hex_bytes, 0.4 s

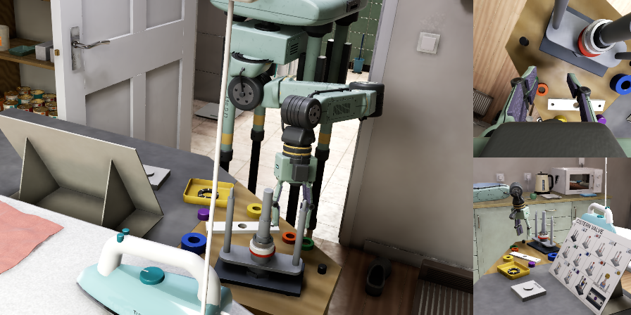R 176 662 1088, 0 98 -22, -98 -4 -19, 55. Camera 760, 3 43 90, 100 -8 0

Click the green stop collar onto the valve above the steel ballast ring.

6C35CF94F8A862A54F8B2
